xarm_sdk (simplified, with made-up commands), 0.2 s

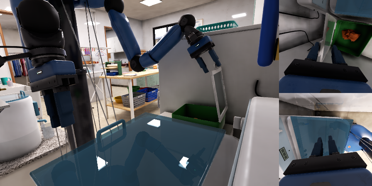R 440 -309 218, 20 -5 -98, -96 -23 -19, 22. L 607 251 288, 50 0 -87, -87 1 -50, 44. Base. Camera 766 -429 339, -62 75 -22, 78 63 -6
right.set_servo_cartesian([440.2, -308.7, 218.5, -169.2, -5.5, -77.6])
right.set_gripper_position(197)
left.set_servo_cartesian([606.6, 250.7, 288.4, -149.9, 0.3, -90.7])
left.set_gripper_position(393)
base.move(0.0, 0.0, 0.0)

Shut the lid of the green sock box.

right.set_servo_cartesian([440.4, -308.6, 218.8, -169.2, -5.5, -77.7])
left.set_servo_cartesian([564.8, 252.1, 271.7, -146.8, 0.1, -90.7])
base.move(-0.1, 0.0, 0.0)
